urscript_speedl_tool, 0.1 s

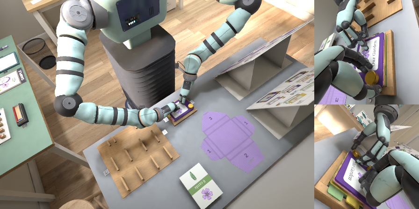R 18 787 412, 37 91 21, 79 -42 45, 0, tips 18 37 68, 14 42 105, 5 37 63. L 67 781 480, 1 100 1, 32 -1 95, 34, tips 13 -16 104, 20 -63 105, 6 -63 105. Base. Camera 819, -8 86 50, 100 9 0

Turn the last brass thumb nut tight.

speedl(in_tool([0.000, 0.000, 0.000, 0.00, 0.00, 0.00]), a=5) # right
rq_move(255) # right
set_thumb([0.000, 0.000, 0.000]) # right
set_index([0.000, 0.000, 0.000]) # right
set_middle([0.000, 0.000, 0.000]) # right
speedl(in_tool([-0.004, 0.001, 0.003, 0.03, 0.02, -1.96]), a=5) # left
rq_move(146) # left
set_thumb([0.000, 0.000, 0.000]) # left
set_index([0.000, 0.000, 0.000]) # left
set_middle([0.000, 0.000, 0.000]) # left
set_base([0.000, 0.000, 0.00])
